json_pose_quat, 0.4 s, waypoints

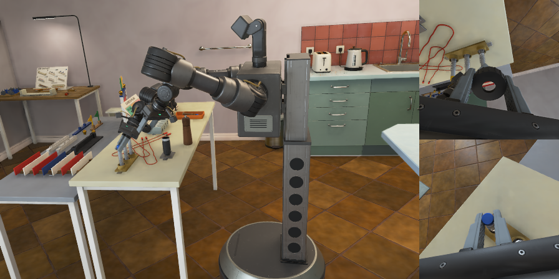R 689 181 108, 43 53 -73, 78 -62 1, 16. L 528 226 221, 61 -5 -79, 40 88 26, 47. Base. Camera -52 1531 682, 21 -91 -35, -98 -20 -6
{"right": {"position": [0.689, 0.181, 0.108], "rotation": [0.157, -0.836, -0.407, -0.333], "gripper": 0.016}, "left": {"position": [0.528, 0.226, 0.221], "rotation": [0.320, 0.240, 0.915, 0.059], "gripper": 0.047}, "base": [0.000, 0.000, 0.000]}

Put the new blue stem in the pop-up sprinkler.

{"right": {"position": [0.689, 0.181, 0.125], "rotation": [0.157, -0.836, -0.406, -0.333], "gripper": 0.000}, "left": {"gripper": 0.037}}
